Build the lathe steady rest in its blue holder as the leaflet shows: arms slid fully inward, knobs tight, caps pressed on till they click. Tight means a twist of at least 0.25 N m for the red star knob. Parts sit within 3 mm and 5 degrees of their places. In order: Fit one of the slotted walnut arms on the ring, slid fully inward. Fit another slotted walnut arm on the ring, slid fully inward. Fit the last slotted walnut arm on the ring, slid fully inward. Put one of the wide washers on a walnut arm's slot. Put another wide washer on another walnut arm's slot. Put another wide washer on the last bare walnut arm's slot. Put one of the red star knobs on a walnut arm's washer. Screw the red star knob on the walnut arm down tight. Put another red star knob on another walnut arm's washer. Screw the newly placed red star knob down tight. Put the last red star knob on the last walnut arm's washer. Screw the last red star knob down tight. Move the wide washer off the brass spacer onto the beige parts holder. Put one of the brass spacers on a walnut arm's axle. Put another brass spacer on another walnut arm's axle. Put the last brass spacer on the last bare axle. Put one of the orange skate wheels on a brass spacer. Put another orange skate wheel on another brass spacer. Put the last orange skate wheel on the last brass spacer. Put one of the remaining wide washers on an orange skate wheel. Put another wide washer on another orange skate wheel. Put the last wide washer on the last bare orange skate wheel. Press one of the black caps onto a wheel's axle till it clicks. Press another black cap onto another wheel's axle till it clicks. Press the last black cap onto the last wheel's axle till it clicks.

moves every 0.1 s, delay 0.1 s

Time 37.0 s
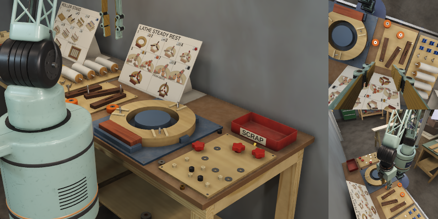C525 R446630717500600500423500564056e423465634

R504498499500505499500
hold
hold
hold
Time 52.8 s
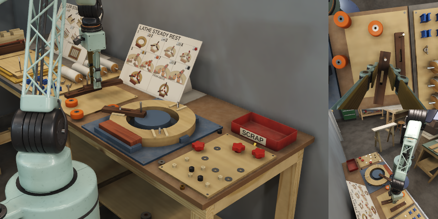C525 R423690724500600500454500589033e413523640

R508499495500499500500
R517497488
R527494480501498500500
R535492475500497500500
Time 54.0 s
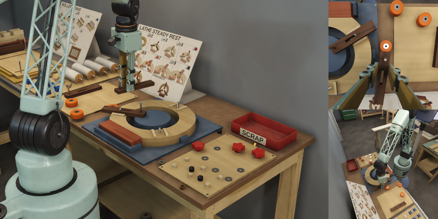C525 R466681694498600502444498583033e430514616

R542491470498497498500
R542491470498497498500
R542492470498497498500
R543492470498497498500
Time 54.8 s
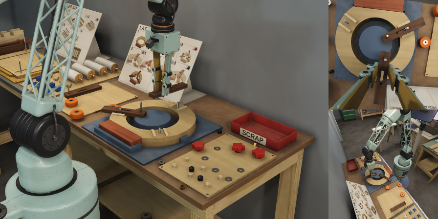C525 R501676668498600501435498576033e443513603

R516522489498498498500
R506519495
R500510500
hold
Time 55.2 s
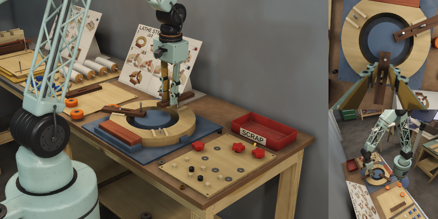C525 R506684665500600500434500575033e448515606

hold
hold
R500504500
R501507500
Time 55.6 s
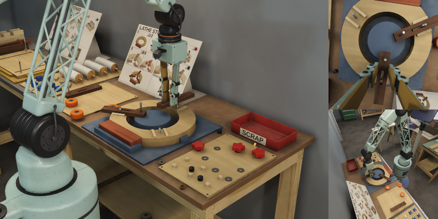C525 R506684665500600500434500575033e448515607

R501511500501500500500
R500513500
R500513500
R500510500
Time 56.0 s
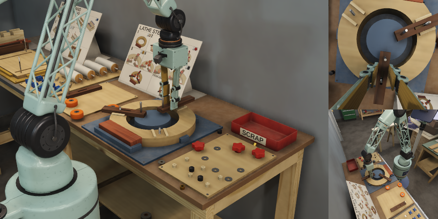C525 R506690665500600500434499575033e451517609

R500505500
hold
hold
hold
R497500498
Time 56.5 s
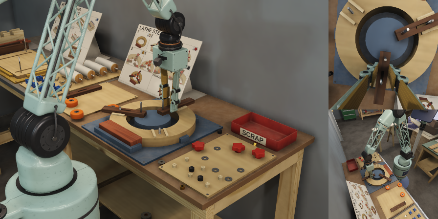C525 R506691665500600500434500575033e451517610

R495500496
R496500496
hold
hold
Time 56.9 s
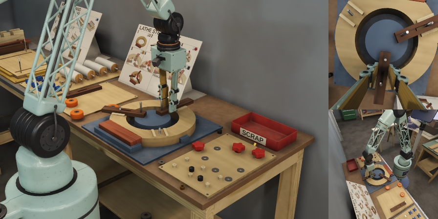C525 R505691664500600501433500575033e450517609

R500500499499500500515
hold
hold
hold
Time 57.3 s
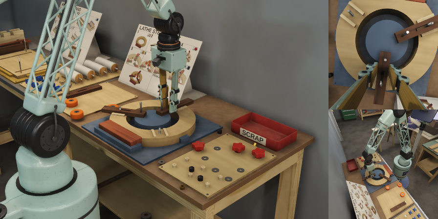C525 R505691664500600500433500575048e451517609

hold
hold
R500495500500500500508
R500484500
R496471502
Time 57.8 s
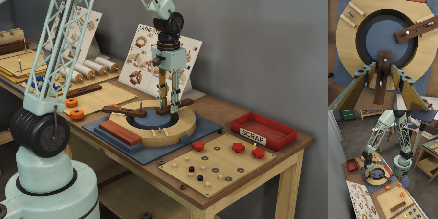C525 R505690664500600500433500575056e450517609

R490460507
R479462514
R467473522500501501500
R458486529
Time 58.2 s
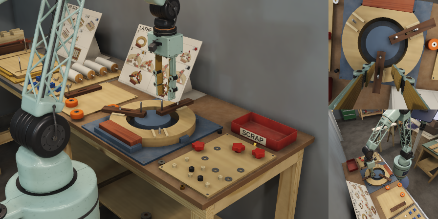C525 R500675667501600500434500575056e440512602

R454495531
R453499531
R452501531
R452501531501501502500
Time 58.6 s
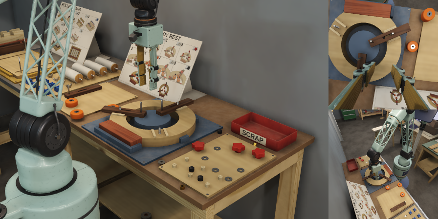C525 R478672681502600499434502575056e429511606

R453501532
R452500531
R452500531
R452501531
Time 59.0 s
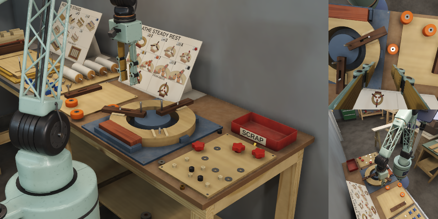C525 R458671694502600499435502576056e422511612

R452502531
R452501531502501503500
R452500532
R453501531
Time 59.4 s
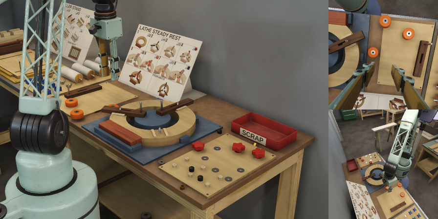C525 R437671708502600499436502577056e415513619

R452502531
R452502531501500502500
R453504532
R457513529501501502500
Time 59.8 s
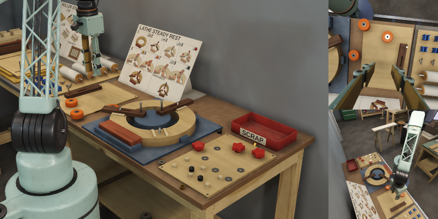C525 R417672721502600499436502577056e407517629

R464525523
R476531516
R488527507
R496517501
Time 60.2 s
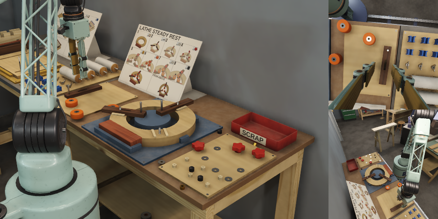C525 R404680730502600499437502577056e403522639

R499508500
hold
hold
R497507498
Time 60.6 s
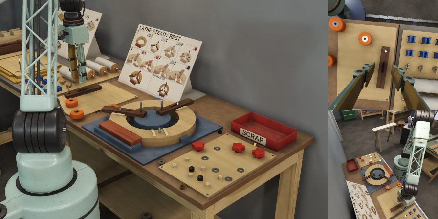C525 R403685730500600500437500577056e403523641

R494515496
R492522494
R493524493
R495522496
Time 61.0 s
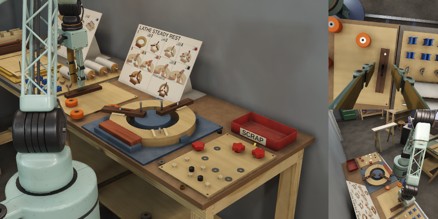C525 R401690728500600500437500577056e402524643

R498518498500500501500
R499513500
R500510500
hold
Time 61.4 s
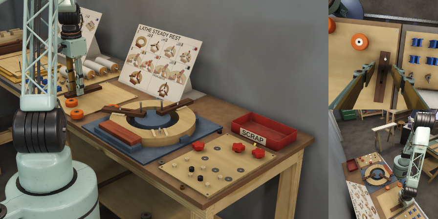C525 R400699727500600500437500577056e401527648

R501502500
R500500500
R500500500501500500467
hold
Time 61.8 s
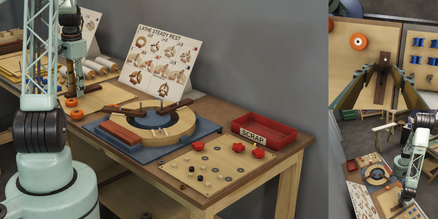C525 R400700727499600500437500577056e401528649

R500500499500500500500
hold
R500500500
hold
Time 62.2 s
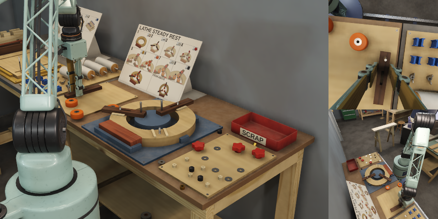C525 R400700727499600500437499577034e401527648

hold
hold
R500494500
R500483500
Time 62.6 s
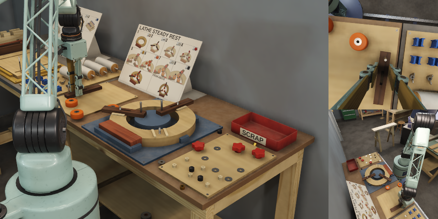C525 R400700727499600500437500577033e401528648

R500476500
R500476500
R500483501
R500492500
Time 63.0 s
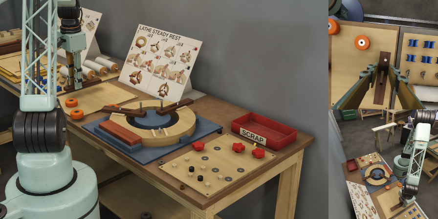C525 R400690727499600501437499577033e402524642

hold
hold
hold
R500490500500504500500
R501480499500508500500
